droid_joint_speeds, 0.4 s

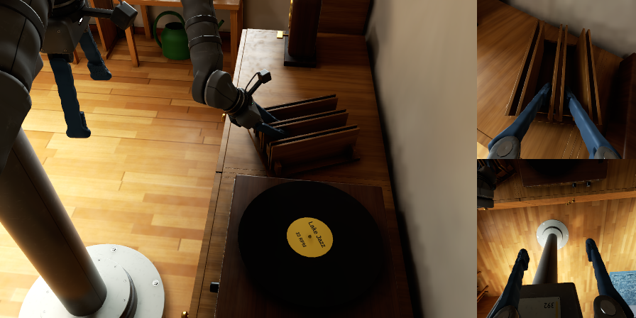R joints 107 33 -71 126 -108 129 -133, 327 -94 418, 0 0 -100, 9 -100 0, 124. L joints 88 32 -124 101 54 -80 -39, 640 227 75, 66 25 -71, 36 -93 1, 21. Camera 618 -581 850, -7 67 -74, 99 11 0

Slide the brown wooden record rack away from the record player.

[0.00, 0.00, 0.00, 0.00, 0.00, 0.00, 0.00, 0.00, 0.00, 0.48, -0.01, 0.08, -0.56, 0.74, -0.74, 0.90]
